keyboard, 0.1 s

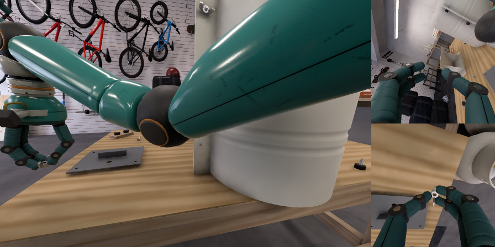R -324 139 264, -13 99 6, -90 -10 -43, 5, tips 0 -11 146, 12 12 147, -12 10 146. L -424 -189 324, 85 1 53, 17 94 -30, 30, tips 0 24 146, 12 -23 146, -12 -23 146. Base. Head -23 12. Camera 838, 0 20 98, 100 0 0

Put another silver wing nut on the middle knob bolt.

R> r19 i3 j6 x5
